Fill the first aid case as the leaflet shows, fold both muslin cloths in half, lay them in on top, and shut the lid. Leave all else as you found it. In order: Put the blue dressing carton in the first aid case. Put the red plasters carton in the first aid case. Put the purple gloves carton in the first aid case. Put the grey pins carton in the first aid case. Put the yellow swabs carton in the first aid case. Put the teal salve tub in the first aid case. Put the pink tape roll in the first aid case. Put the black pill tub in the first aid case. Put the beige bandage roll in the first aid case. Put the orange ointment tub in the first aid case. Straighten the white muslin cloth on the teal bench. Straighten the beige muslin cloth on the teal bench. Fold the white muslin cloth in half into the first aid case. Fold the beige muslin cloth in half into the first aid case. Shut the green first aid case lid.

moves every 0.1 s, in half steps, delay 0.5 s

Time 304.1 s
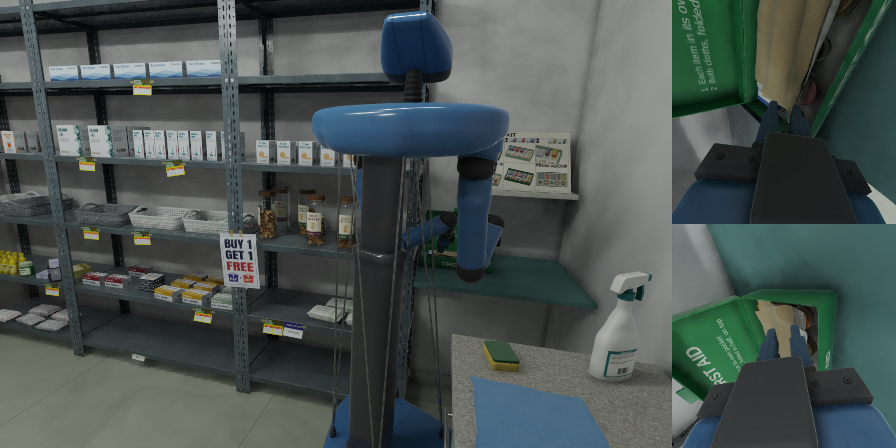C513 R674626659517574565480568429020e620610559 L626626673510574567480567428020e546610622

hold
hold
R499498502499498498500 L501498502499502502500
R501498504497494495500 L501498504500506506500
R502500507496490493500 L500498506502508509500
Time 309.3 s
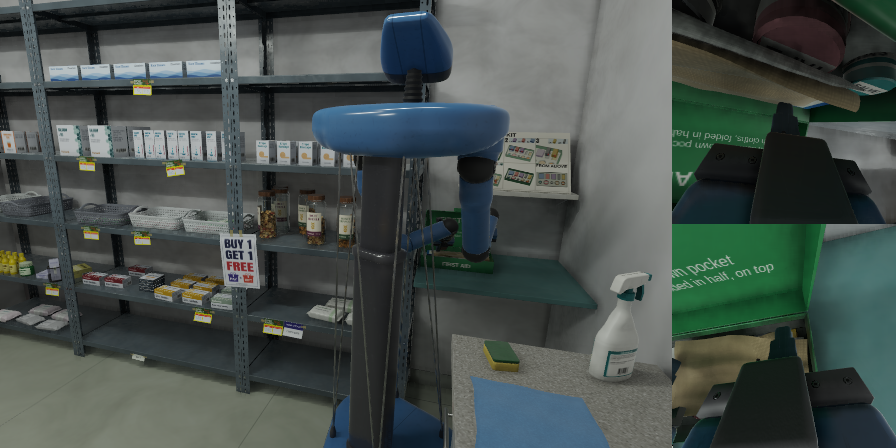C513 R681629686516581556596500473000e633600585 L630634697502567574400500503000e554608628

L499502502
hold
L499502502
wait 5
L499502502
hold
hold
hold
L498502499
L496502499
L494502498
L491502495
L489502495500500500500
L491502495
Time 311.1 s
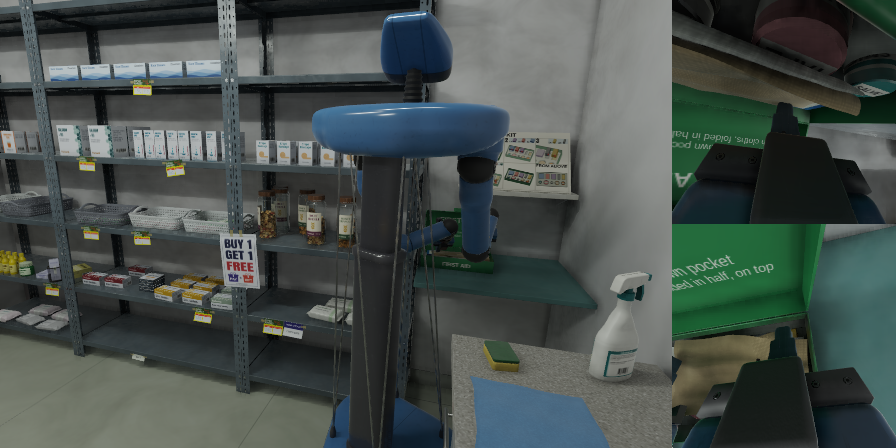C513 R681629686516581556596500473000e633600585 L630635698502567574400500503000e554608628

L493502496
L495502497
hold
hold
hold
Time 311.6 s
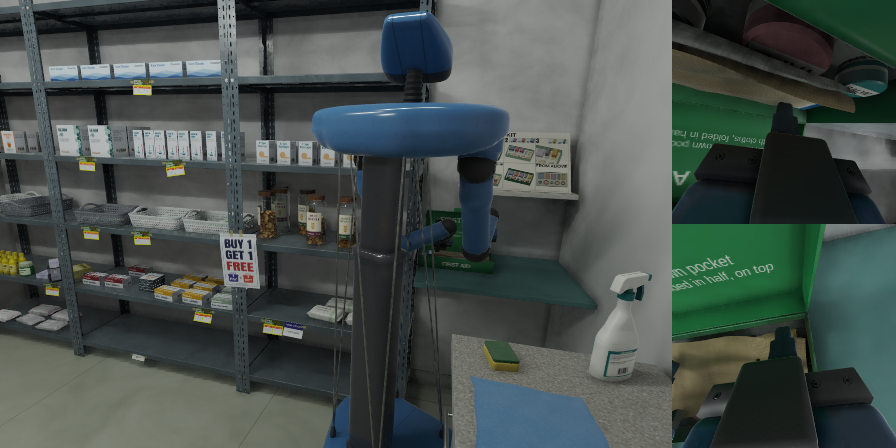C513 R681629686516581556596500473000e633600585 L629635697503567575400500503000e553609627

hold
L495502497
L493502496
L491502495
L489502493
L489502493
L489502493
L491502494
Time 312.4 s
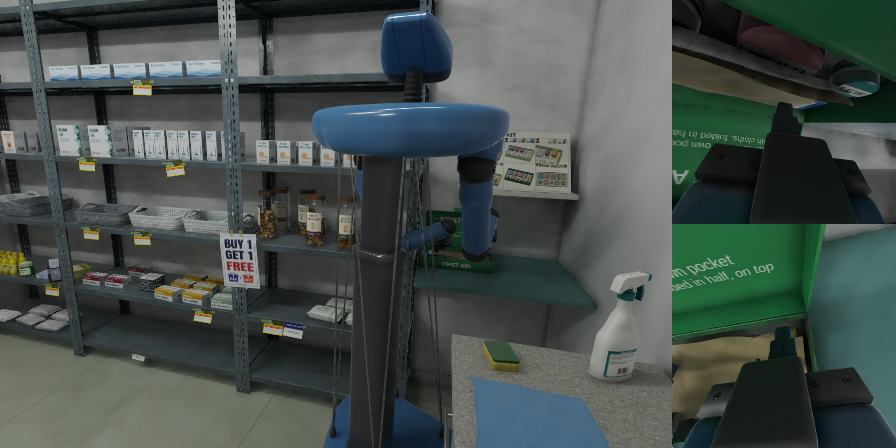C513 R681629686516581556596500473000e633600585 L628635696503566575400500503000e552609627

L493502496
hold
hold
hold
L498502499
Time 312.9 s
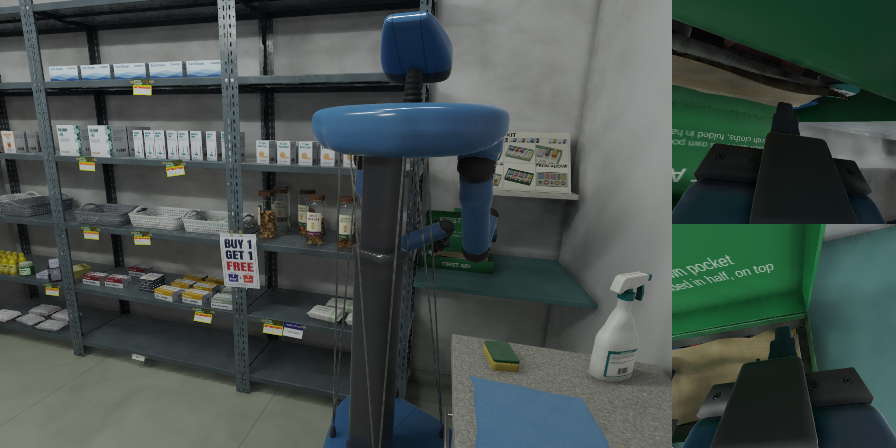C513 R681629686516581556596500473000e633600585 L625635695503566575400500503000e549610626

hold
L497502497
hold
L497502497
L495502497
L495502497
L495502497
L495502497
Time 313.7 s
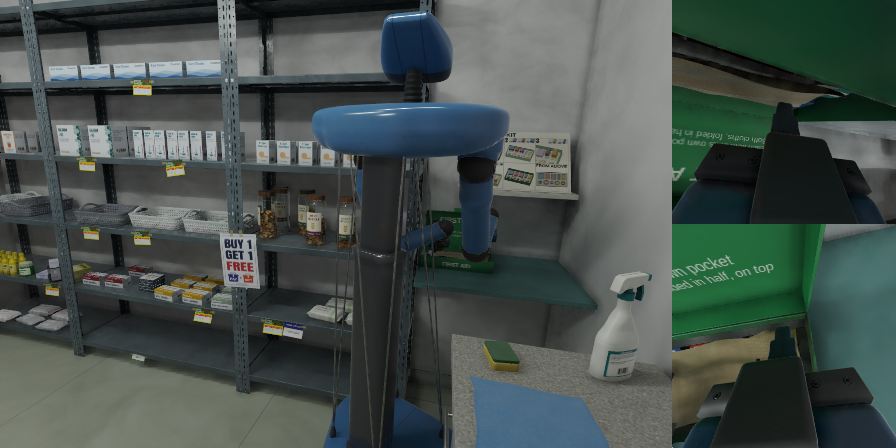C513 R681629686516581556596500473000e633600585 L624635694503566575400500503000e548610625

L495502497
L497502497
hold
hold
hold
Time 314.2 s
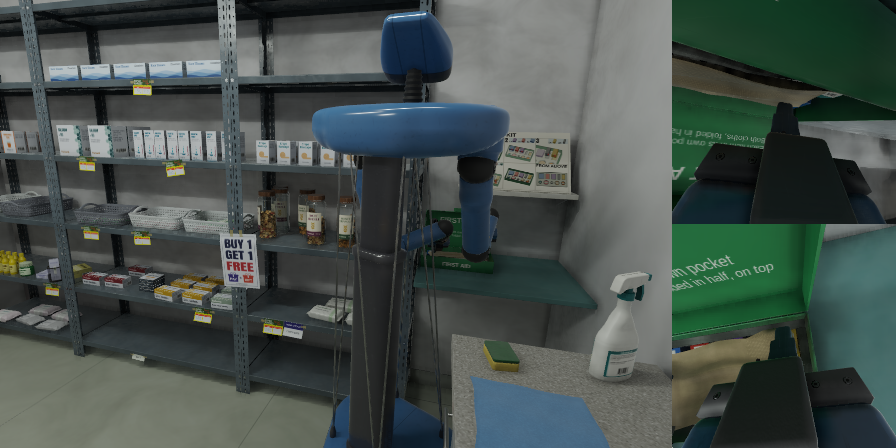C513 R681629686516581556596500473000e633600585 L624635693503566575400500503000e547610625

hold
L498496499
L499490498
L502482494
L505478491
L509478484
L513478476
L514478473
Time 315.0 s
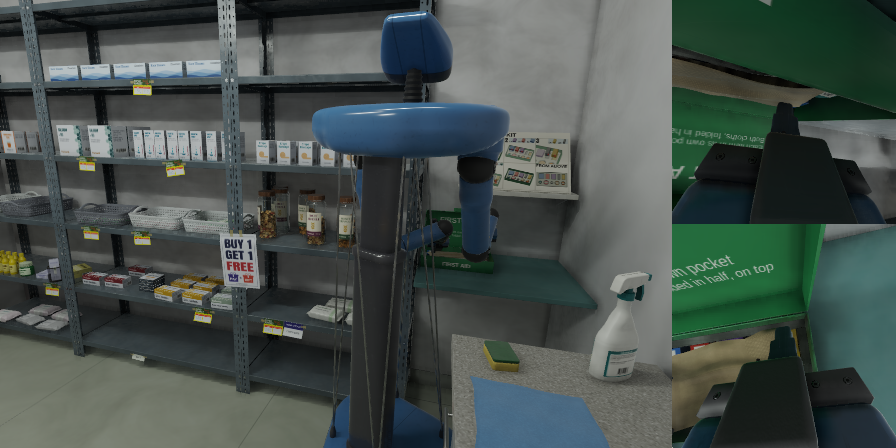C513 R681629686516581556596500473000e633600585 L623634693502567575400500503000e547610625

L514478473
L511480476
L508482479
L506488485
L505492489
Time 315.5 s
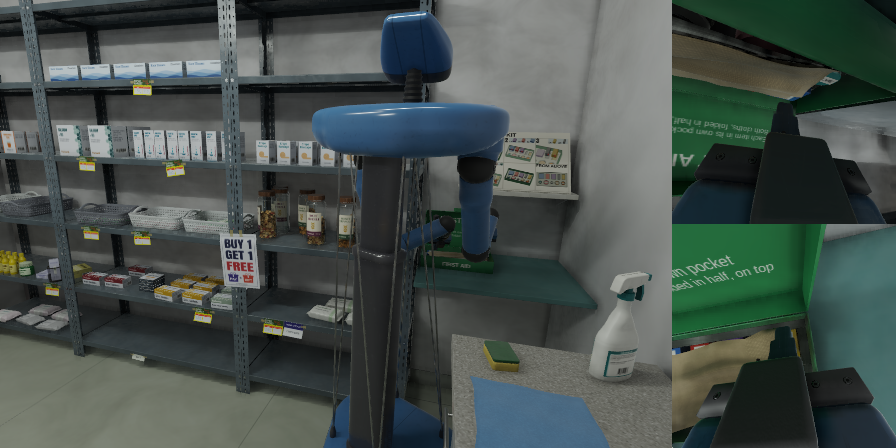C513 R681629686516581556596500473000e633600585 L625629689502567574400500503000e549610625

hold
hold
L500498500
hold
hold
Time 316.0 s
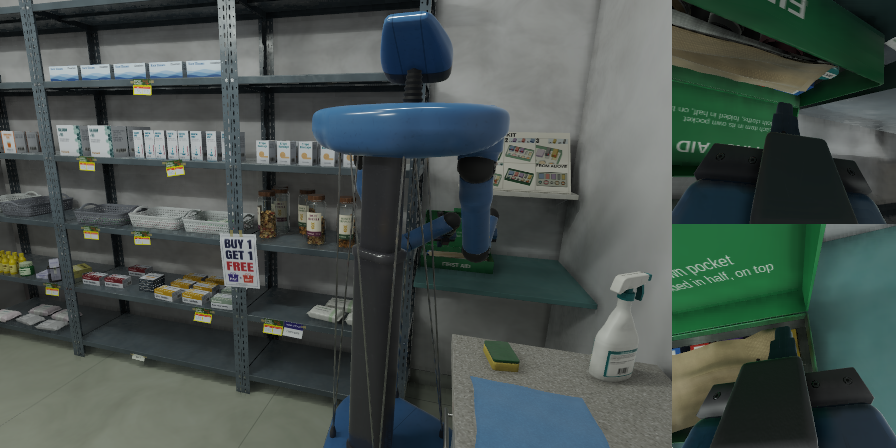C513 R681629686516581556596500473000e633600585 L627624683502567574400500503000e551609624

hold
L498498493500502500510
L496498484498504499516
L495496474498504499500
L491494464498506501531
L489494458496508501500
L488494451496508501533
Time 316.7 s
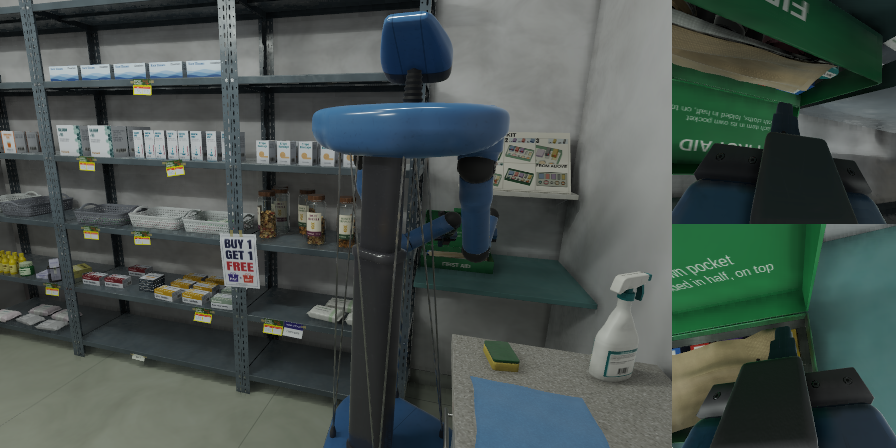C513 R681629686516581556596500473000e633600585 L628624682502567574400500503000e552609624

L489492449496508501500
L488492451496508501515
L489494456496508501500
L491496462496506501505
L493496473498504499500
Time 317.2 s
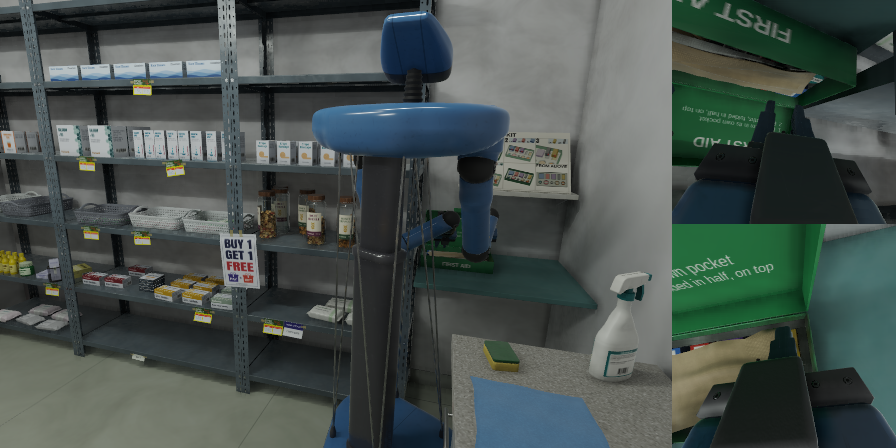C513 R681629686516581556596500473000e633600585 L626622673507569572400500509033e548610622

L495496480498504499500
hold
hold
L500500500
hold
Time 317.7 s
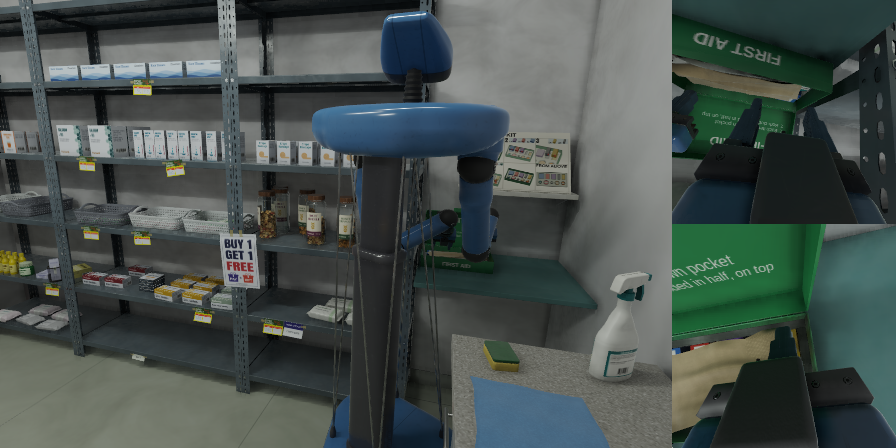C513 R681629686516581556596500473000e633600585 L623621661511571569401500516061e543611620

hold
R499492498502500499510 L497502495498502501500
R495484495504500499500 L495504488495506503504
R492476492509500498500 L495508482493508502500
R491472489511500497518 L492512477489512501508
R488466492513500497500 L489514472486514505500
R485464496513500497524 L486516469484516506505
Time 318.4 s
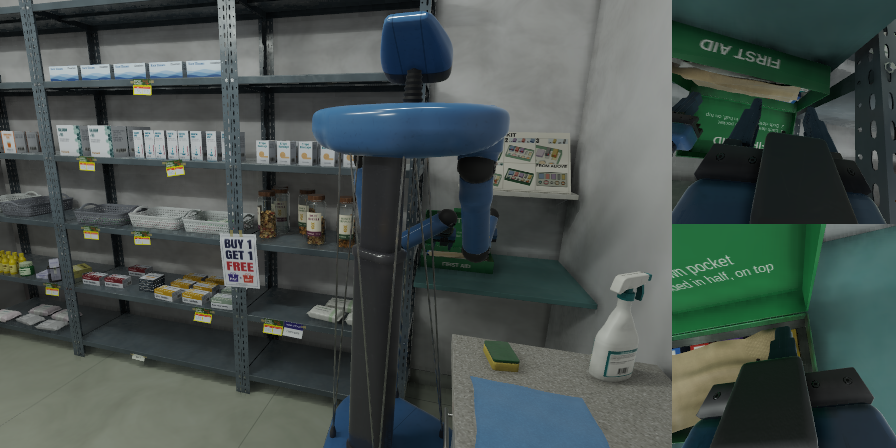C513 R681629686516581556596500473000e633600585 L622620659512572569402500518061e542611620

R482464497514500495500 L485518465484520506500
R482464499516500496516 L481518462484522506504
R481466501516500496500 L477516461482522505500
R481468503516500496506 L477514461484520506504
R480468505516500496500 L474514464484520504500
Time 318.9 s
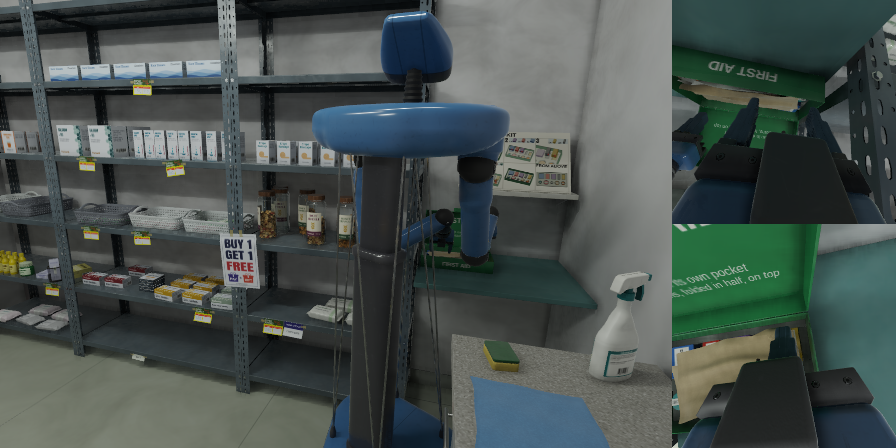C513 R679623684518576563596500473000e631603581 L620623654516578561404499527069e539611620

R481468507516500496505 L472514466484520504504
R481470509516500494500 L470514467486520507500
R479470509516500494506 L469514469488520507500
R479470507516500496500 L466512472488518505500
R479468507516500496507 L462512473490518506504
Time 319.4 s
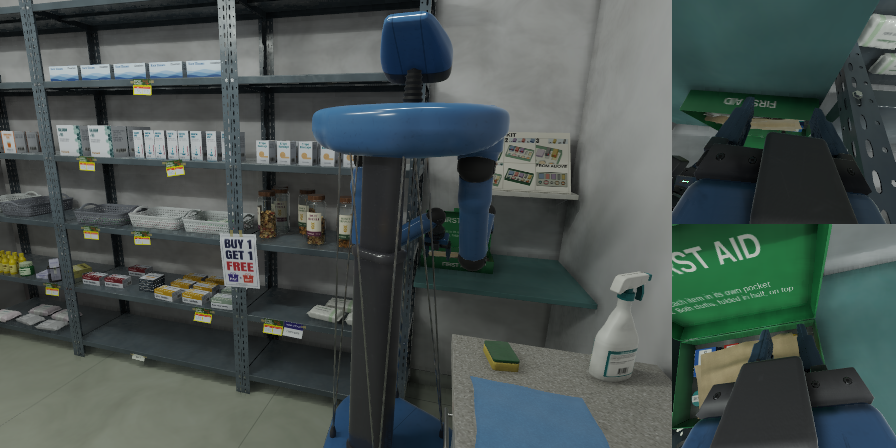C513 R674613684521565573596500473037e627605576 L615628644522587545411499545081e530611620

R479468507516500496500 L459512476490518506500
R479470509516500496506 L458512478490516506500
R480472511516500496500 L457512482492514506500
R481470516516500496504 L457512484492514506504
R483472518516500496500 L459510485492514506500
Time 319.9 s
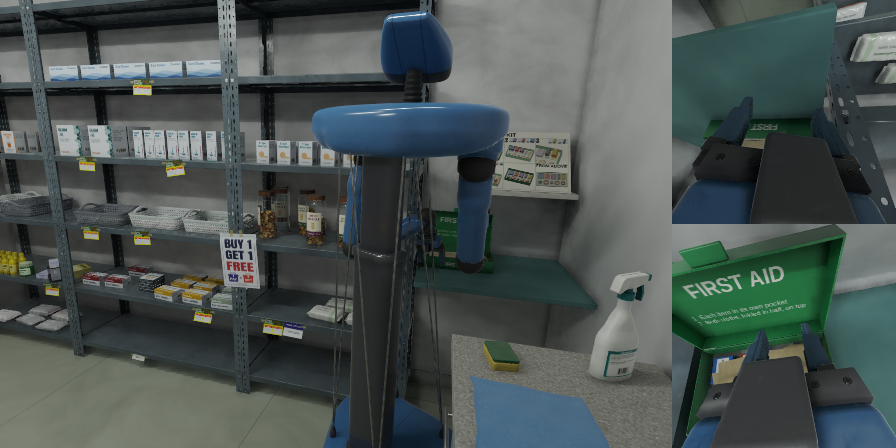C513 R668605686523553582596500472048e624607572 L607631635524593529421502561085e520610621

R482472520516500494503 L460508485494512507500
R482474522516498494500 L466506487495510505500
R484474522516500496504 L472504490495510503500
R484474527516500496500 L477504494497506503500
R484474529516500496503 L483502493497504503500
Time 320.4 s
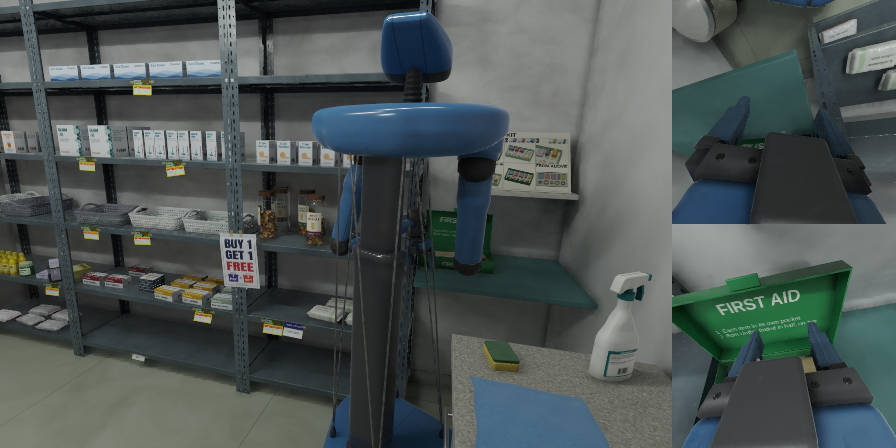C513 R663596689525539588596500472065e621608570 L595635629523596517431503572093e507608621

R485478525516500496500
R486480521513500497500 L498500499
R491486516509500498500
R493490511507498498500
R497494505
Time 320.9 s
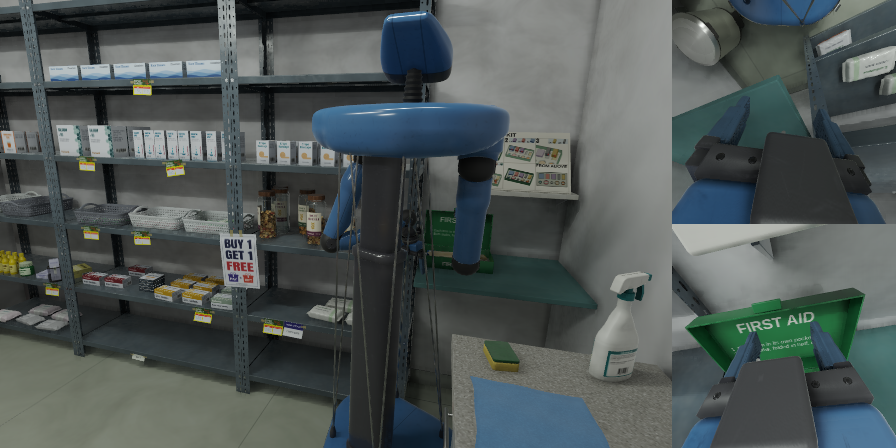C513 R658589695527525593596500472072e620608571 L586637626520597511438504578093e499605621

hold
hold
hold
hold
R501500504
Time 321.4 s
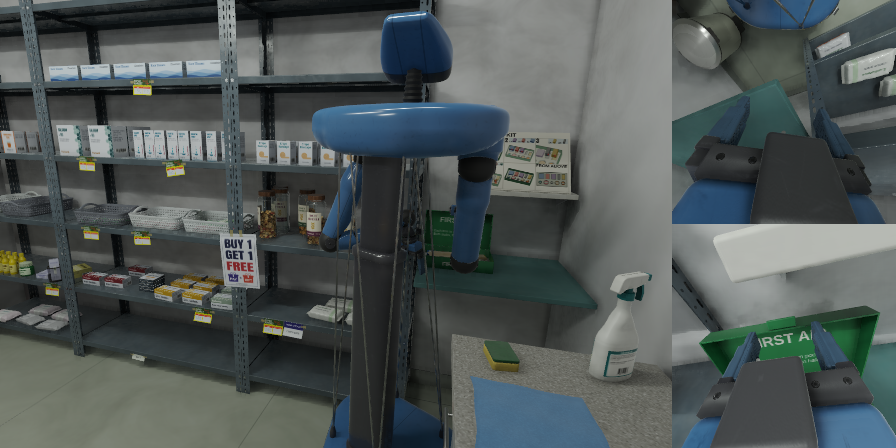C513 R655585701527514595596500473075e619607574 L585637625519598510439504579093e498604621

R501500511
R504500518
R506502522
R507502527
R507500529500502500500
R505502528
R506502524
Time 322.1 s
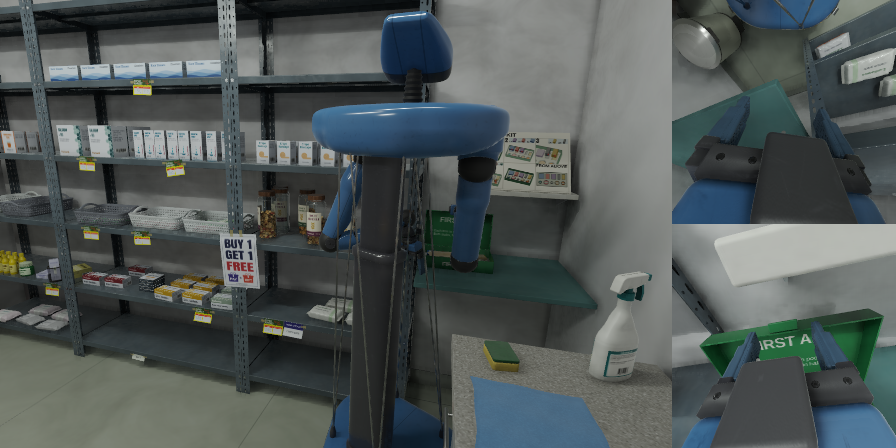C513 R655584703527514595596500473075e620607575 L585637625519598510439504579093e498604621

R504502518
R503500513
hold
hold
hold
